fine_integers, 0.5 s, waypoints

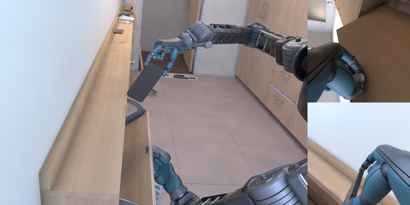R 530 -282 1092, 44 28 -85, 82 27 51, 43, tips 15 8 125, 14 87 126, 6 45 63, -10 42 56. L 552 -106 820, 74 0 67, 0 100 -1, 2, tips 14 -36 123, 23 -58 125, 5 -48 122, -12 -48 120. Base. Camera 629 733 1398, -9 -91 -40, -99 6 9
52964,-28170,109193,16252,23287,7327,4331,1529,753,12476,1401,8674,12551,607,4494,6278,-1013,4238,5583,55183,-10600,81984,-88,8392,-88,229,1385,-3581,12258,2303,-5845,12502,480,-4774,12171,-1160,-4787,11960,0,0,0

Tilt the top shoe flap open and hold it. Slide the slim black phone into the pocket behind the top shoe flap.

49151,-29043,102895,18257,20783,9209,2828,1729,4521,11764,1804,4978,11864,606,4496,6269,-1012,4290,5580,55151,-10876,81706,-84,8582,-129,0,2506,-6667,10677,1940,-3509,11361,432,-4588,12043,-1325,-5750,12447,-2,-8,0
